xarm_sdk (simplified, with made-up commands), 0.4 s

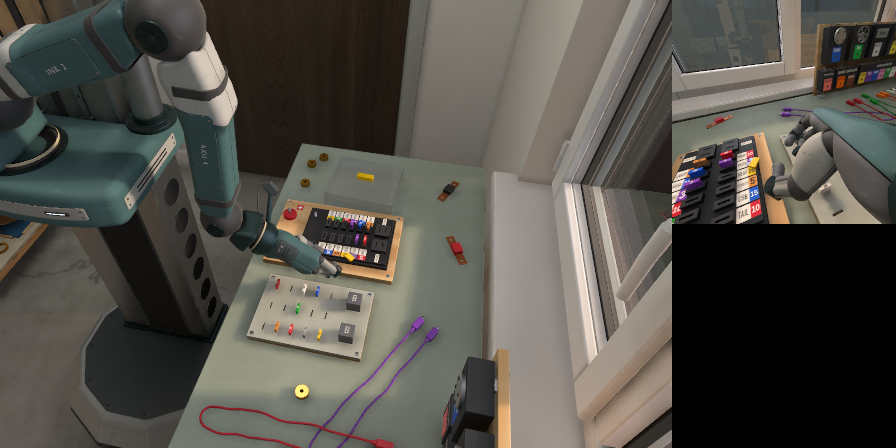R -12 508 766, -55 44 -71, 63 78 0, 17, tips 17 24 107, 17 70 107, 7 43 74. Base. Camera 588 653 1533, -67 -15 -73, -21 98 -1
arm.set_servo_cartesian([-12.3, 507.9, 766.2, 179.9, -44.8, 141.0])
arm.set_gripper_position(154)
arm.move_thumb(17.4, 24.1, 106.6)
arm.move_index(17.1, 69.6, 107.3)
arm.move_middle(6.6, 43.4, 74.3)
base.move(0.0, 0.0, 0.0)

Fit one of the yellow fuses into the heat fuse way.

arm.set_servo_cartesian([-27.8, 521.4, 757.0, 178.9, -45.4, 143.5])
arm.set_gripper_position(155)
arm.move_thumb(17.4, 24.0, 106.6)
arm.move_index(17.0, 70.1, 107.4)
